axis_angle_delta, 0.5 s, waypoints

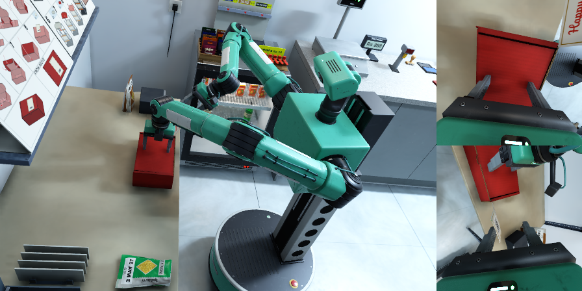R 511 -261 194, 68 -10 -73, 72 -12 68, 60. L 641 -132 91, 4 -1 -100, -99 15 -4, 82. Base. Camera 799 865 1052, -29 -69 -66, -96 21 20

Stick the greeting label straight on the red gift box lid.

right position: 0.1 0.0 0.0; rotation: 0.38 -0.05 -0.92 0.1
left position: 0.0 0.0 1.1; rotation: -0.55 -0.84 -0.02 0.4; gripper: 3.6
base: 0.0 0.0 0.0
